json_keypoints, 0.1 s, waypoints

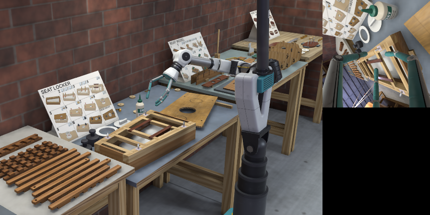R 575 35 163, 18 68 -71, -84 -27 -47, 63, tips 0 -38 200, 33 19 199, -33 19 199. Base. Camera -668 1716 971, 54 -76 -37, -81 -58 1
{"arm": {"points": [553.9, -46.2, 248.8, 610.1, 46.6, 182.7, 540.0, 24.3, 144.0], "thumb": [0.0, -38.5, 199.6], "index": [32.6, 18.8, 199.4], "middle": [-32.7, 18.8, 199.1]}, "base": [0.0, 0.0, 0.000]}

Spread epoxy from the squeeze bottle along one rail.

{"arm": {"points": [621.8, -132.9, 215.2, 681.0, -21.5, 192.9, 620.6, -38.2, 129.0], "thumb": [0.0, -42.4, 199.6], "index": [36.4, 21.0, 199.4], "middle": [-36.5, 20.9, 199.1]}, "base": [0.1, -0.2, 0.000]}
